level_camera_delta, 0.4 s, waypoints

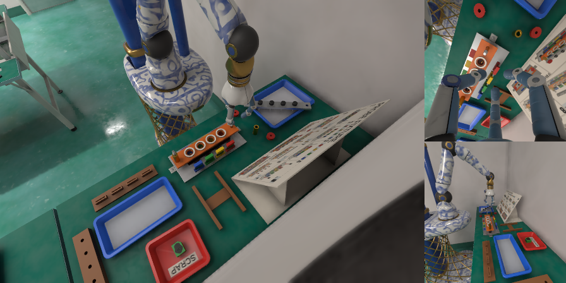R 50 507 416, -1 100 1, 56 1 -83, 37, tips 0 -26 146, 23 13 146, -23 13 147. Base. Camera 678, -5 85 53, 100 5 0

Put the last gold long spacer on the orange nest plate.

R580540540500500499499t500500500i500499500m500500499 B500500500
